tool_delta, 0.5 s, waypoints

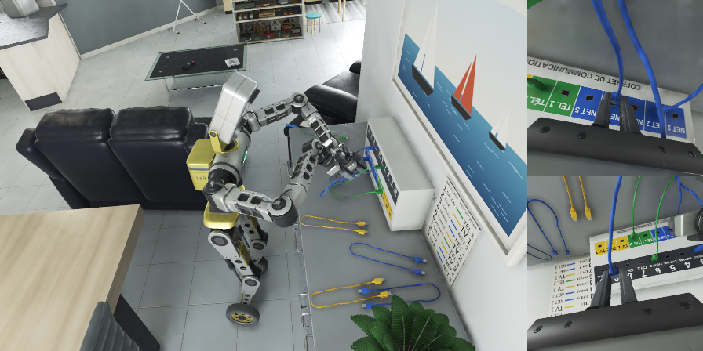R 252 929 991, 71 70 -1, 0 1 100, 15. L 374 1105 1203, 73 69 1, -2 1 100, 15. Base. Camera 2114, -7 67 74, 99 10 0

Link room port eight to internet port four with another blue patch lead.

R500500500500500500485 L489500511500500500485
